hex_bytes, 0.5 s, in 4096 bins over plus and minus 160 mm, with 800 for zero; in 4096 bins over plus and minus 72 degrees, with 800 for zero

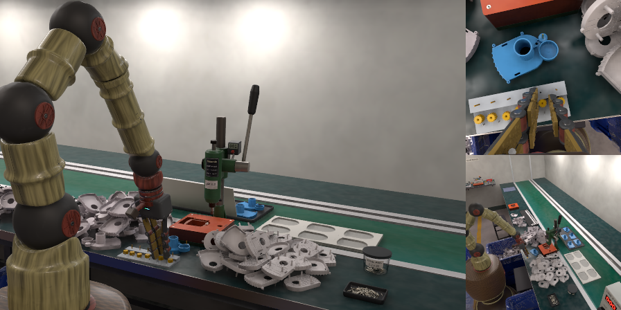R -181 564 1411, 13 97 21, 85 0 -52, 17. Base. Camera 596, 1 20 98, 100 -3 0

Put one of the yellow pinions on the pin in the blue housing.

7FA7F48077FC80C7FFFF1800800800
